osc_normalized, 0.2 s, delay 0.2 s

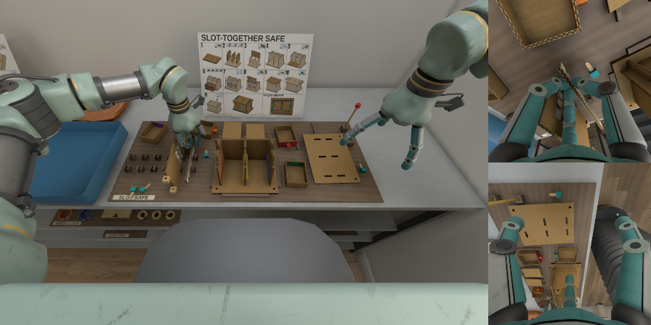R 421 -336 198, 0 0 -100, -86 51 0, 142, tips 0 -82 147, 71 41 147, -71 41 147. L 541 179 58, 1 -1 -100, -1 -100 1, 3, tips 0 12 146, 5 -5 146, -7 -5 145. Base. Head 0 54. Camera 99 -1 562, 58 0 -82, 0 -100 0

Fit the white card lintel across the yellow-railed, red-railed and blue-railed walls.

[0.000, 0.000, 0.000, 0.000, 0.000, 0.000, -1.00, 0.000, 0.000, 0.000, 0.000, 0.000, 0.000, 0.000, 0.000, 0.000, 0.000, -0.006, 0.000, 0.000, 0.000, 0.000, 1.00, 0.000, 0.000, 0.000, 0.000, 0.000, 0.000, 0.000, 0.000, 0.000, 0.000, 0.000, 0.000, 0.000, 0.000]
